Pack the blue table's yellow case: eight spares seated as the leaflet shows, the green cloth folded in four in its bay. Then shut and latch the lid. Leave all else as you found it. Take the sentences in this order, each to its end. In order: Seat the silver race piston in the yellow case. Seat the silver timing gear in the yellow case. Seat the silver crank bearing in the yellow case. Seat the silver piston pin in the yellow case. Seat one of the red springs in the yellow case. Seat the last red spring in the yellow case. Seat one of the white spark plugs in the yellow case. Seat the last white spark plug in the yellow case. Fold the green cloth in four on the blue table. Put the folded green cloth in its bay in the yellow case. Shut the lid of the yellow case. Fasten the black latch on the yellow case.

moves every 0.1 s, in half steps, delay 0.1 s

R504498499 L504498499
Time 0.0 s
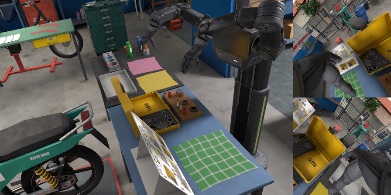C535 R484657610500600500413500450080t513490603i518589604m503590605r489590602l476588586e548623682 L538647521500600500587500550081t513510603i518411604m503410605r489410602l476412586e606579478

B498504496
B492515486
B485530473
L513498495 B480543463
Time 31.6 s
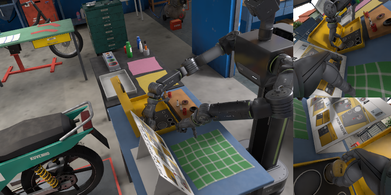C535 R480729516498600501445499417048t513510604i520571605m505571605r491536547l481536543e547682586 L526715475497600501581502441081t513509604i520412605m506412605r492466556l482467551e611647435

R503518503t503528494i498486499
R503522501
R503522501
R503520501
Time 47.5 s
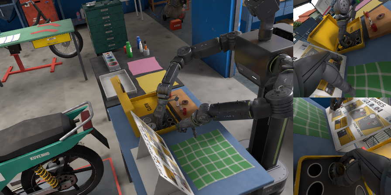C535 R495736521500600500456500410043t513510604i520565606m504565605r492534548l482534543e542670603 L526715475497600501581502441081t513509604i520412605m506412605r492466556l482467551e611647435

Rt501529494m501486497r500501499l500501499
hold
hold
hold
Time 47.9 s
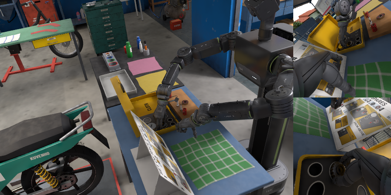C535 R495737520500600500456500410043t512510604i520565606m505566606r492535547l482535543e542671603 L526715475497600501581502441081t513509604i520412605m506412605r492466556l482467551e611647435

R503500501t501515498i499493499m500492498
Rt501500500i499500500m499500500
Rt500499500i500501500m500501500
Rt500499500i500502500m500502500
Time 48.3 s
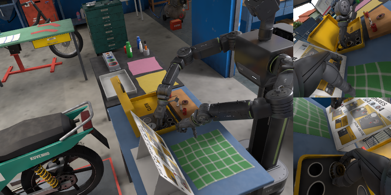C535 R495737520500600500456500410045t512507605i520565606m505566606r492535547l482535543e542671603 L526715475497600501581502441081t513509604i520412605m506412605r492466556l482467551e611647435

Rt500499500i500503500m500503500
Rt500499500i500503500m500504500
R503498501t500494500i500508500m500510500r500500501l500500502
Rt500496500m500511500r500499505l500499503
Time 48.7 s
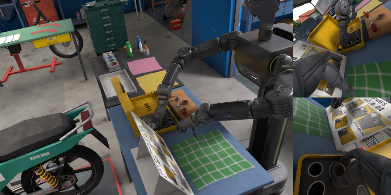C535 R495737521500600500456500410050t512506605i520568606m505568605r492535547l482535543e542671603 L526715475497600501581502441081t513509604i520412605m506412605r492466556l482467551e611647435

Rt500498500m500510500l501498505
Rl500499503
R503490503t500501500
R503476503t500501500m500498500r500500502l500500501e497482503
